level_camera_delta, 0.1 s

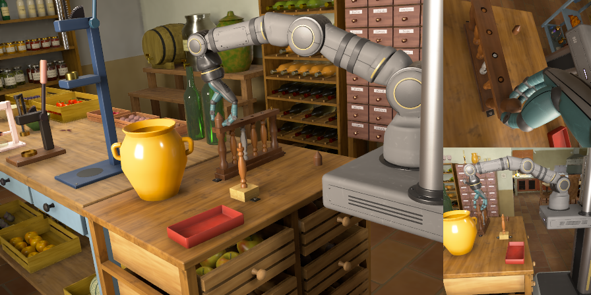R -37 332 1339, -38 92 10, 89 39 -23, 22, tips 13 21 104, 18 56 105, 4 57 105. Base. Camera 506, -3 30 95, 100 10 0

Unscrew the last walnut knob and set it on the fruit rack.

R499500501500464500484t502523492i499485495m500492497 B500500500
